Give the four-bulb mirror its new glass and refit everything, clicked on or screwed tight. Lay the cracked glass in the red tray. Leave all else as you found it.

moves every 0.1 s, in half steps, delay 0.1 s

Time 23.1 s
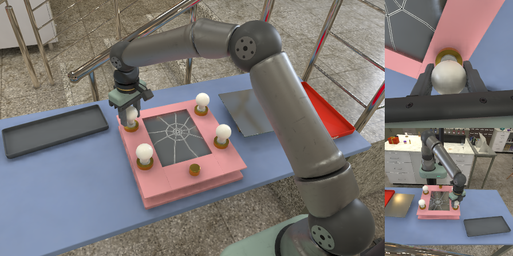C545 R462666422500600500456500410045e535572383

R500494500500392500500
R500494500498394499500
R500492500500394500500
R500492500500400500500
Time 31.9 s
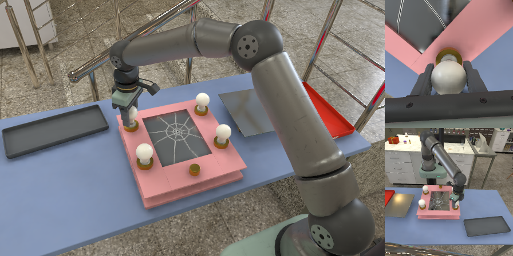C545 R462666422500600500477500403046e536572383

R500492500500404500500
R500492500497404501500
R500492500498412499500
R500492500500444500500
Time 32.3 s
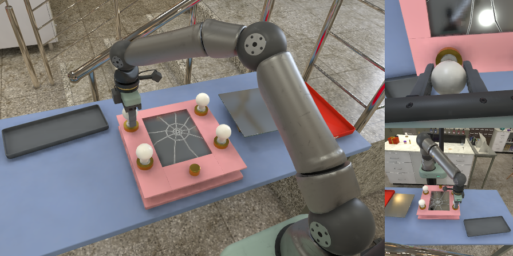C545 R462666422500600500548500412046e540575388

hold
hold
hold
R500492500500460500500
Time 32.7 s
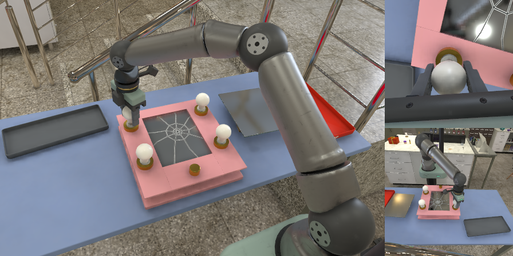C545 R462666422500600500568500427046e540576389

R500492500500420500500
R502492501498406499500
R500492500500404500500
R501500498500402500500e517522522
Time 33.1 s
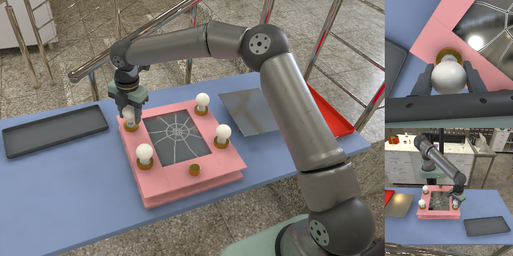C545 R462664422500600500597500475046e543578392

R501504498498402499500
R502502501500404500500
R501500498500412500500
R501500498500444500500
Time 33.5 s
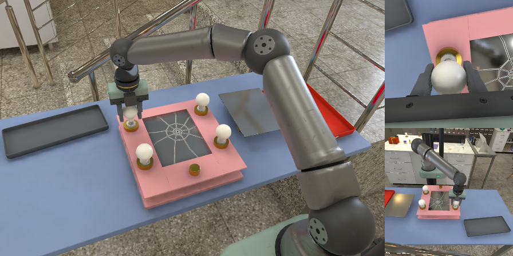C545 R462664422500600500592500538046e545582395

hold
hold
hold
R500486500
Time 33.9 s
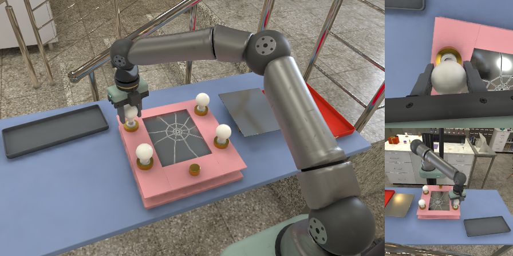C545 R462664422500600500580500560046e546583396

R500474500
R498468499500502500500
R496472498500508500500
R491478490500530500500
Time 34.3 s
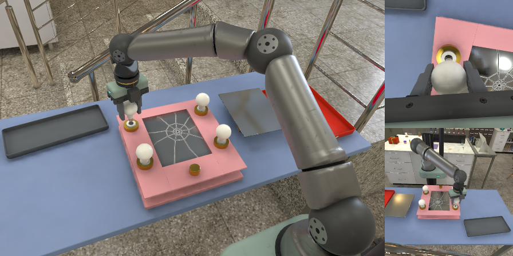C545 R462660422500600500581500559046e546581395

R486486481500556500500
R482494477500582500500
R482498477500600500500e479484478
R482502477500608500500
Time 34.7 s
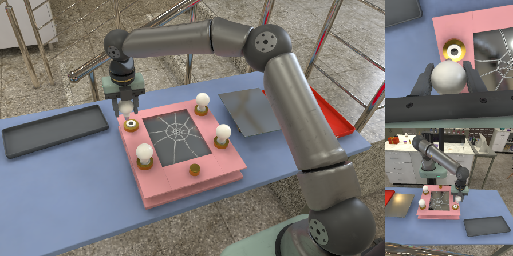C545 R459657419500600500597500523046e543578391

R482504475498608499500
R481502474500608500500
R482502477500610500500
R482504477500610500500
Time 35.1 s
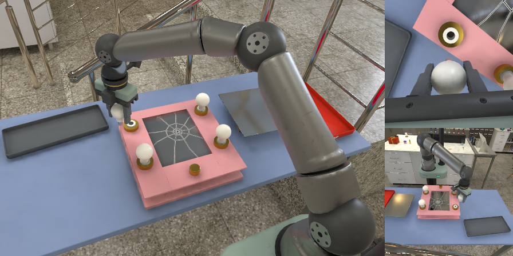C545 R455657413500600500583500445046e538574386

R482506477500608500500
R482508477500608500500e474492474
R483510478498610499500e475496476
R484514480498610499500e474496474
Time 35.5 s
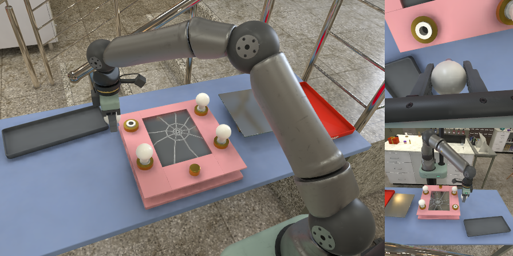C545 R451659408500600500516500401046e532571379

R484516480500608500500e473494471
R487520484501608498500e472498473
R490524487501606498500e475500476
R493528491500586500500
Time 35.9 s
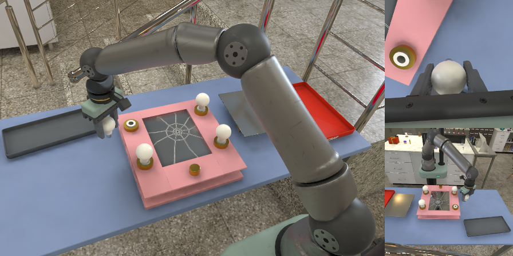C545 R448663404500600500430500429046e524570372

R496528494500564500500
R499530497500536500500
R498530499
R500528500500502500500
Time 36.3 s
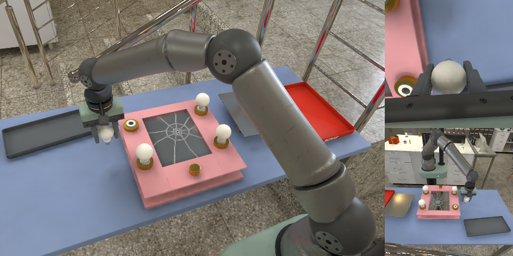C545 R447670402500600499408500462046e521572371

R500530500
R500532500
R500530500
R500528500
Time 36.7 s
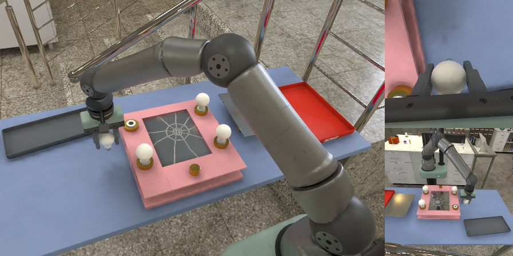C545 R447675402500600499407500462046e520574371

R500528500
R500518500
hold
hold
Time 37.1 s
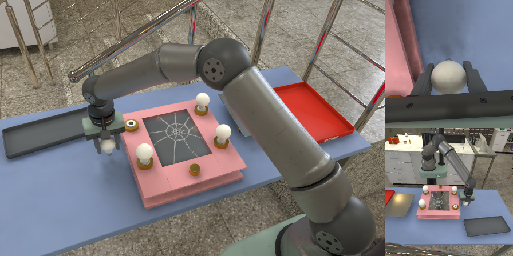C545 R447681403500600499407500462046e519577372

R500506500
R500514500
R500516500
R501512498
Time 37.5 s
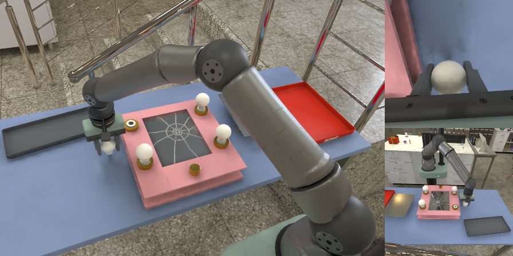C545 R447683403500600499407500462046e518578372

hold
R500500500502500501518
hold
hold
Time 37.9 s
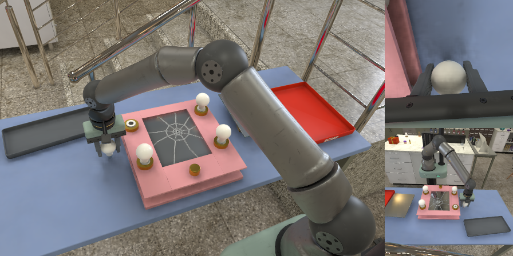C545 R447684402500600500407500462060e518578372

hold
R500496500
R500476500
R500454500
R500438500
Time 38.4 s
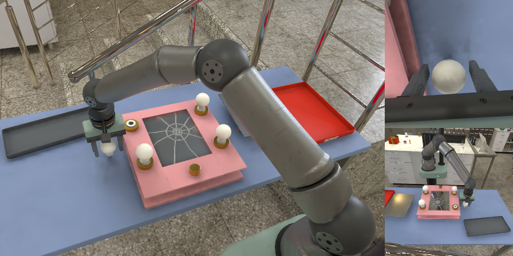C545 R447682402500600500407500462064e519577372

R500434500500506500500
R503430497498532499500
R509426493498560499500
R520428489500584500500
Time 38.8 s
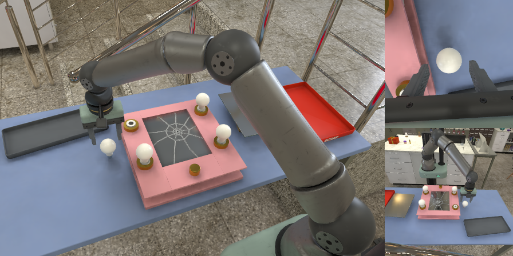C545 R447665402500600500402500478064e523568367

R531434483500600500500
R546448474500606500500
R557462468500608500500e538444451
R563478464500608500500
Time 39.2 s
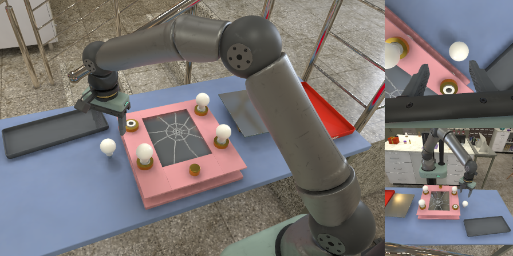C545 R455652397500600500414500551064e529555356

R566492463500606500500
R567498461498606499500
R566500463498604499500
R554506471500586500500
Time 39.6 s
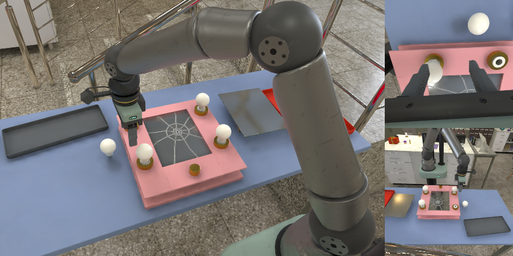C545 R468650390499600500468500595064e535548347

R540510478500564500500
R521508487499534497500
R506502496499510497500
R500500500500502500500
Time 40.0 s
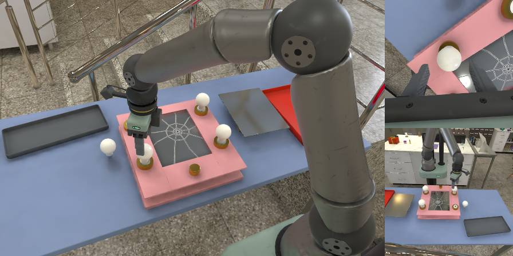C545 R477652385500600500517500599064e539544341

hold
hold
R499524502500526500500
R498546504501550498500
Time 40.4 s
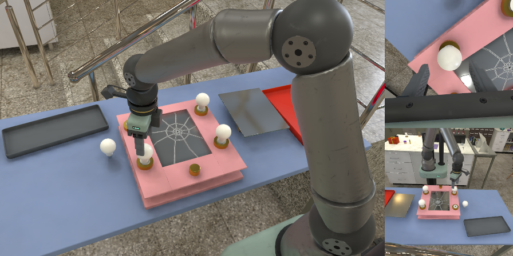C545 R477652385500600500517500598064e540544341

R497554501499538497500
R500550500
R502546501e473516502
R500540500502500501479e472516495
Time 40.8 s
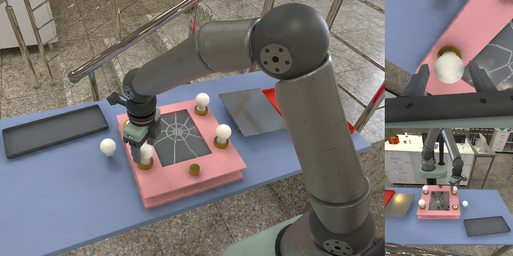C545 R477662385501600500541500591064e533548343

R498524499e483510495
Re494504498
hold
R500502500500490500500
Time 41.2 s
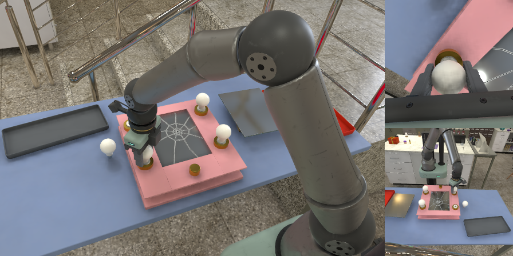C545 R477668385500600500541500591046e530550342

R500502500500450500496
R500502500500408500500
R500502500498386499500
R500502500498380499500
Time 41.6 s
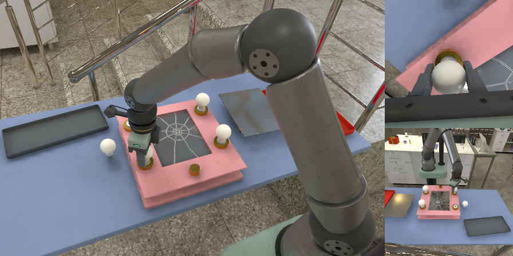C545 R477668385500600500497500600046e532549345

R500502500498382499500
R500502500498382499500
R500502500498382499500
R500502500498382499500
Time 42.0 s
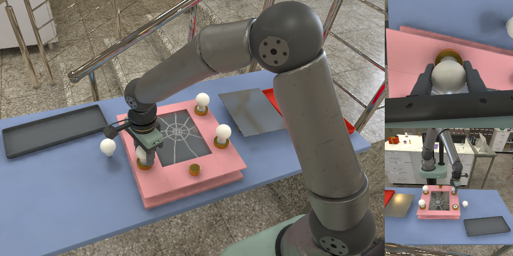C545 R477667385500600500421500561046e536549351

R500502500498382499500
R500502500498382499500
R499502502499382497500e519506536
R499502502501384498500
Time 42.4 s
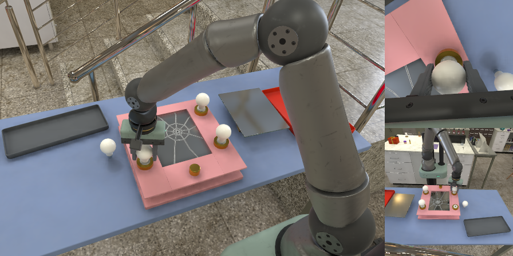C545 R477667385500600500403500477046e540550358

R499502502501384498500
R499502502501382498500
R499500502501382498500
R499500502500382500500
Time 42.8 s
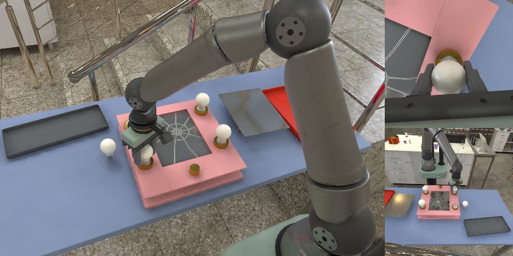C545 R477667385500600500455500411046e544552364

R499500502500382500500
R499500502500382500500e522518540
R500500500500384500500
R500500500500384500500
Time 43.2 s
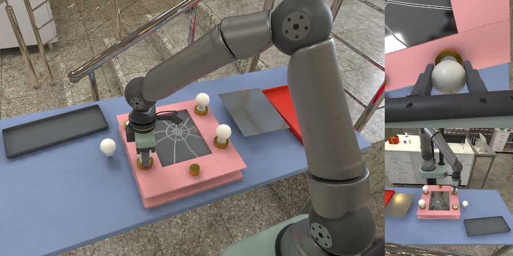C545 R477667385500600500540500409046e549555372

R500500500500382500500
R500500500500384500500
R500500500500384500500
R500500500500384500500e522530544
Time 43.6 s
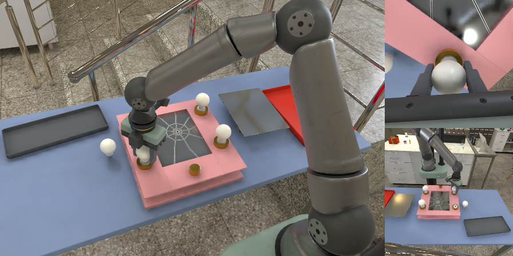C545 R477667385500600500596500473046e553559380

R500500500500384500500
R500500500500390500500
R500500500500416500500
R500500500500448500514
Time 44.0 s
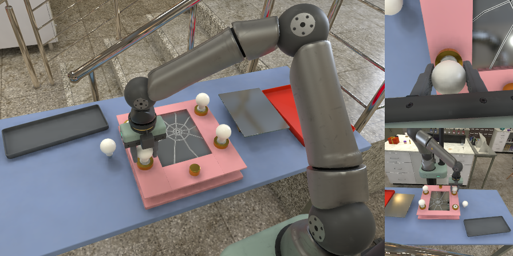C545 R477667386500600500585500553046e557566388

R500500500500474500500
hold
hold
R500500500500510500500
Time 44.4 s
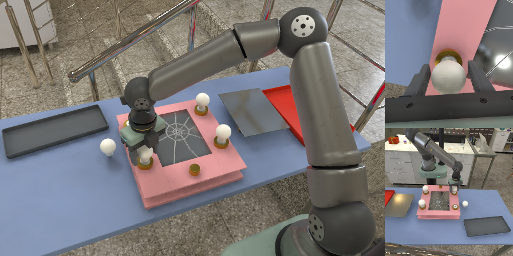C545 R477667386500600500574500567060e557567389

R500500500500550500500
R500500500500592500500
R500500500500612500500
R500500500500616500500e484474467
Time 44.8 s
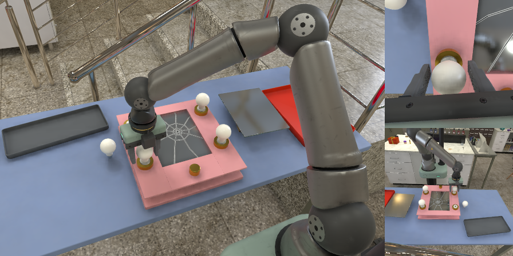C545 R477667386500600500593500536060e555563385

R500500500500616500500
R500500500500614500500
R498500499500614500500
R500500500500616500500
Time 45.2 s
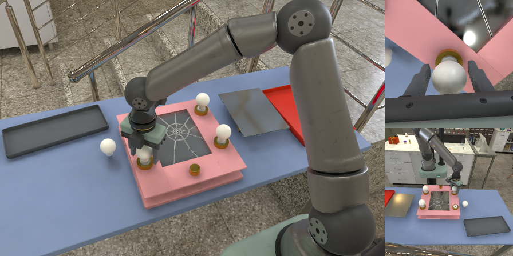C545 R477667385500600500582500442060e550556375

R500500500500616500500
R500500500500616500500
R500500500500616500500
R500500500501614498500
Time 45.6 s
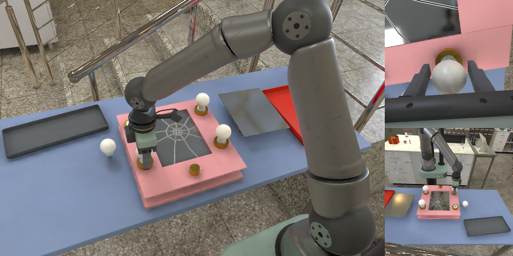C545 R477667386500600500507500400060e546552367

R501500498501614498500e484492471
R500500500500616500500
R502500501500616500500
R500500500500616500500
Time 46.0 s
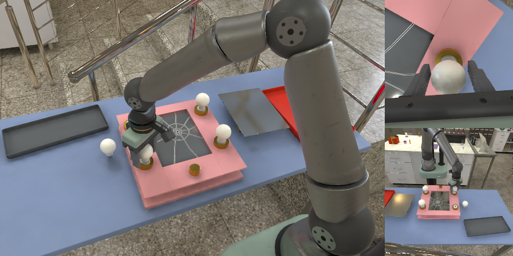C545 R477667385500600500436500423060e543551362

R498500499500614500500
R500500500500614500500
R500500500500616500500
R500500500500616500500
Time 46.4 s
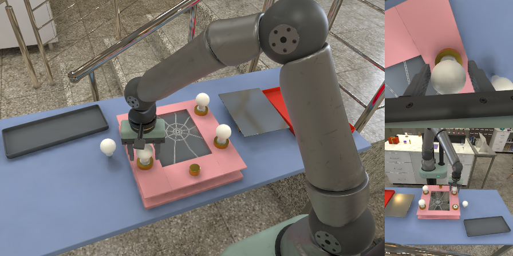C545 R477667386500600500401500511060e538550354

R500500500500616500500
R500500500501616498500
R500500500501614498500
R500500500502614501500
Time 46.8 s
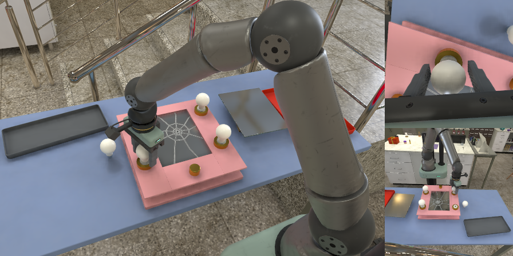C545 R477667385501600499445501584060e533549347

R500500500502616501500e485500478
R500500500500610500500
R500502500500584500500
R501502498500552500483
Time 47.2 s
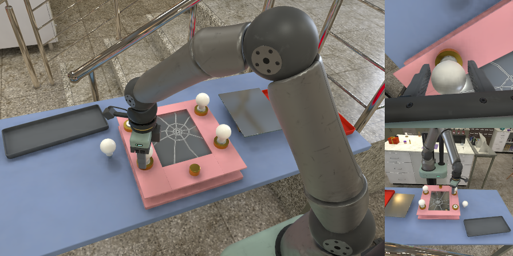C545 R477667386500600500525500597060e530549343

R502500501500524500500
hold
hold
R500500500501500498496
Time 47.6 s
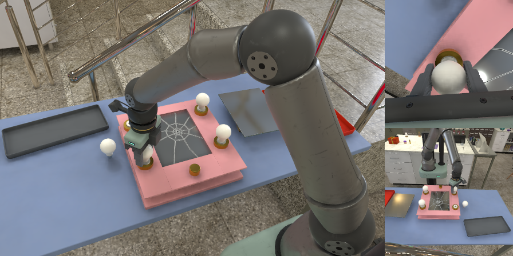C545 R477667385500600500541500591046e530549342

hold
hold
R500500500500452500500
R500500500500402500500
R500500500500386500500
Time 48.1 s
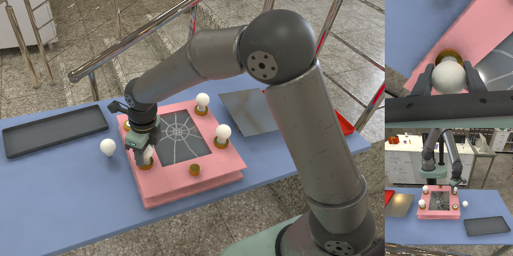C545 R477667385500600500517500599046e531549344

R500500500500386500500
R500500500500384500500
R500500500500384500500
R499498502500384500500
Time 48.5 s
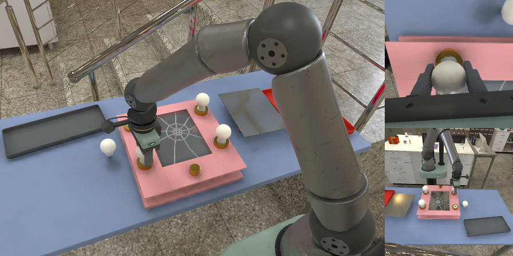C545 R477667385500600500444500583046e534549348

R499498502500384500500
R499498502500384500500
R499498502500384500500e523504534
R499498502500384500500
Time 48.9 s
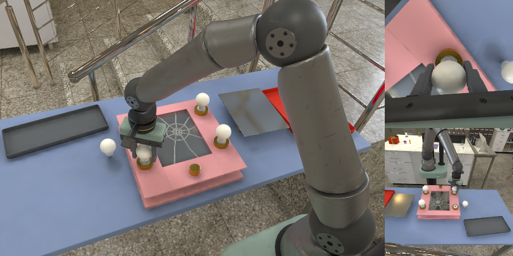C545 R477667385500600500400500498046e539550356

R499498502500386500500
R499498502500386500500
R499498502498384499500
R499498502498384499500
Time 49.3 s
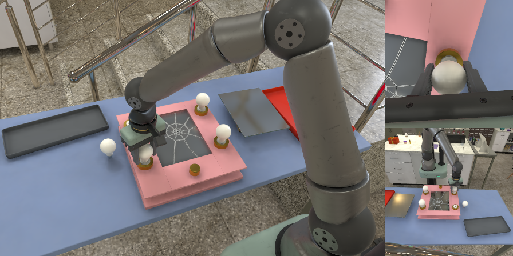C545 R477667385500600500429500430046e542551361

R499498502500384500500
R499498502500384500500
R498498499500384500500e522516540
R498498499500386500500
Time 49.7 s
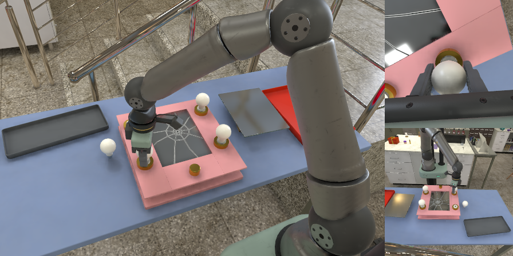C545 R477667385500600500521500402046e548554370

R500498500498386499500
R500498500498384499500
R500498500498384499500
R500498500498384499500
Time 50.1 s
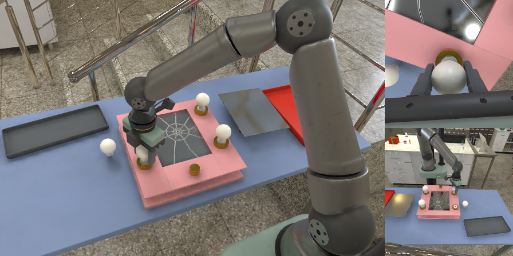C545 R477667386500600500588500453046e552558378

R500498500498384499500
R500498500498384499500
R500498500500390500500e518534540
R500498500500416500500
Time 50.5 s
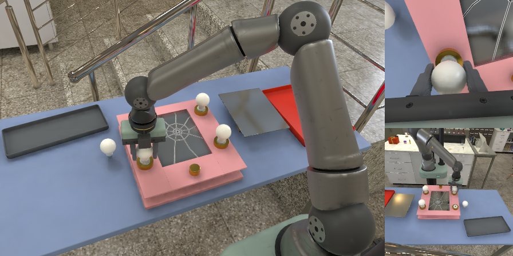C545 R477667385500600500593500538046e557564386

R500498500500448500514
R500498500500476500500
hold
hold
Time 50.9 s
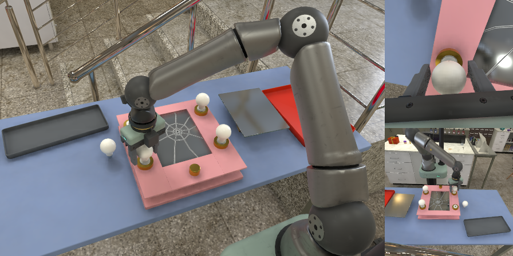C545 R477666386500600500575500567060e558566389

R501500498501508498500
R501500498500548500500
R500500500500592500500
R500500500500612500500
